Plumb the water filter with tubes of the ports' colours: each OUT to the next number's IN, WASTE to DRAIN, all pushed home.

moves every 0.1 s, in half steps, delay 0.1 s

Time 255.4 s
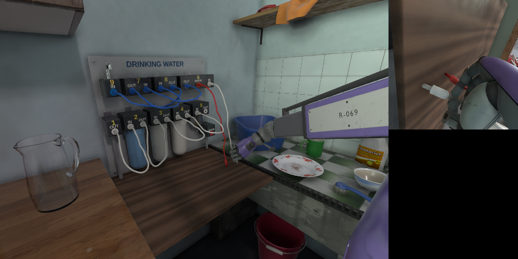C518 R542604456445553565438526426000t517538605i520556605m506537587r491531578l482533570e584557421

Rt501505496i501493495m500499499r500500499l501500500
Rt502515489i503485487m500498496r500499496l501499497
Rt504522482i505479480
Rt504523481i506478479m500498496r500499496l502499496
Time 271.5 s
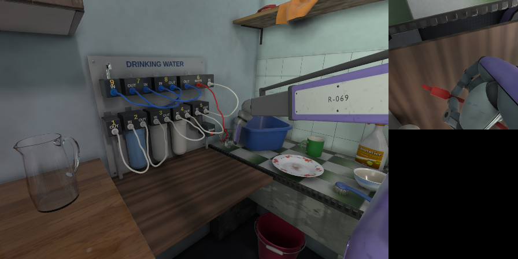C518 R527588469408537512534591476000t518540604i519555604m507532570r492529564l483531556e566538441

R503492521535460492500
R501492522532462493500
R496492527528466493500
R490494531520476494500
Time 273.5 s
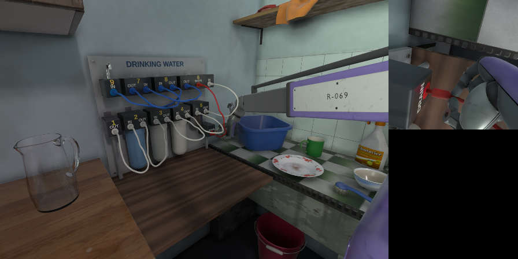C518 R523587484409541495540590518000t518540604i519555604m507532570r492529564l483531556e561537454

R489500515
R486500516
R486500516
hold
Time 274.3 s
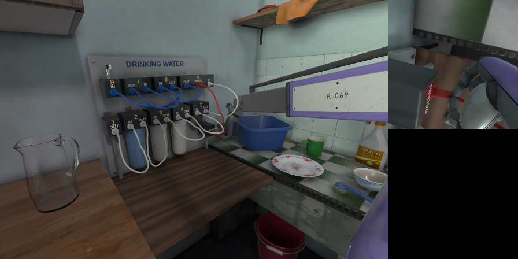C518 R521587485409541495540590518000t518540604i519556604m507532570r492529564l483531556e559537455

R505498498
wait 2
Rt503520485i505481483m500500501r499500500l500500502
Rt501507496i501494494m500500503r499501504
Rt499489501i498513500m500502509r499501506l500500509
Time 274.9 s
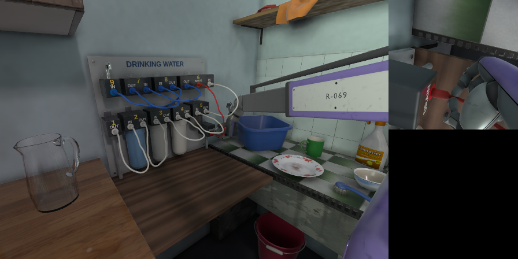C518 R522587485409541495540590518000t518539604i519556604m507532571r492529565l483531557e560537455

Rt499482501i498519501m500502510r499502512l500501512
Rt498479502i497521502
Rt499488501i498511501
Rt500496500i499503500m499502507r500501502
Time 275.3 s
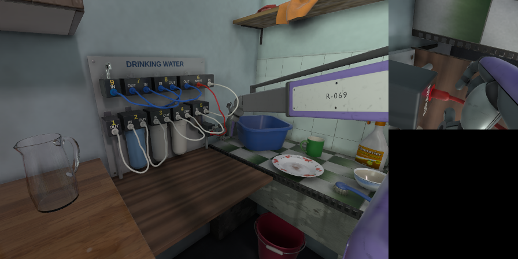C518 R522587485409541495540590518020t516520605i516576605m507534581r491531577l482532568e560537455

Ri500499500l500501502
Rl500501502
hold
R510494498
R523488498
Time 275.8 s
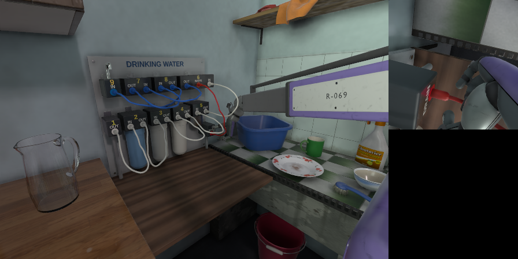C518 R522587485409541495540590518021t516520605i517576605m506536587r491532578l482532570e561536455

R541482493
R556478480
R566480458
R567486432
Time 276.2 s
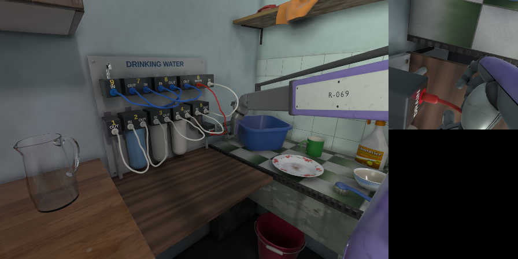C518 R531583483409541495540590518021t516520605i517576605m506536587r491532579l482532570e570533451

R568490412
R565494405500498500500
R561496403
R559498404
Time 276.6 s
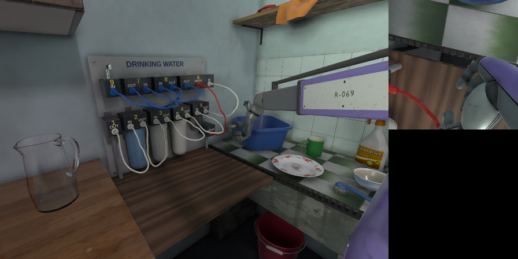C518 R545582465409541495539590518021t516520605i517576605m506536587r491532579l482532570e581532432

R555498411
R549498424
R538498438
R528498455
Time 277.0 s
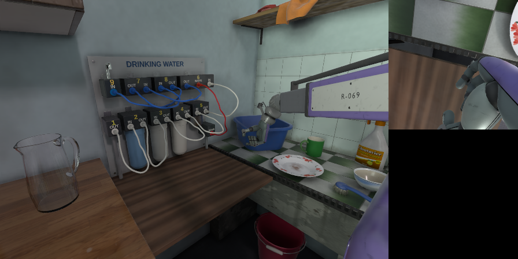C518 R556582448409541495539590518021t516520605i517576605m506536587r491532579l482532570e590531416

R517498473
R508500488
R502500496
hold
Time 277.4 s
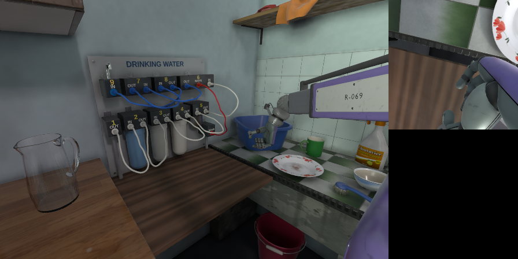C518 R559582443409541494539590518021t516520605i517576605m506536587r491532579l482532570e592531413

hold
hold
hold
hold
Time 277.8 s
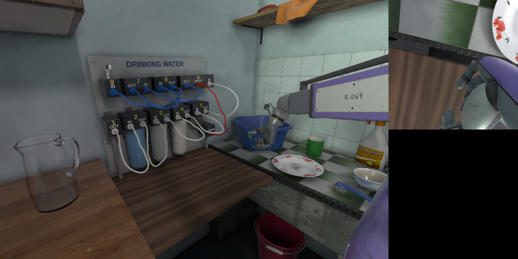C518 R559582443409541494539590518021t516520605i517576605m506536587r491532579l482532570e592531413

hold
hold
hold
hold
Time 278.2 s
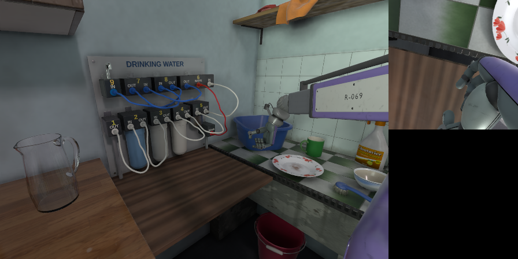C518 R559582443409541494539590518021t516520605i517576605m506536587r491532579l482532570e592531413

done
